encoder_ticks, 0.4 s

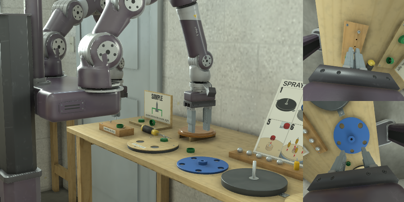R joints 8 30 21 110 0 18 -89, 403 -236 128, 0 0 -100, -99 14 0, 48. L joints 20 40 22 99 0 19 -110, 417 318 81, 0 0 -100, 100 1 0, 8. Torso joints 824. Base. Camera -526 -1237 447, 58 80 -17, 81 -59 1
2138,2388,2290,3302,2043,2258,1032,48,2274,2507,2300,3174,2052,2260,801,8,824,0,0,2048

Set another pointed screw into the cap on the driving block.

2138,2388,2290,3302,2044,2258,1032,48,2200,2473,2325,3223,2051,2221,876,0,824,0,0,2048
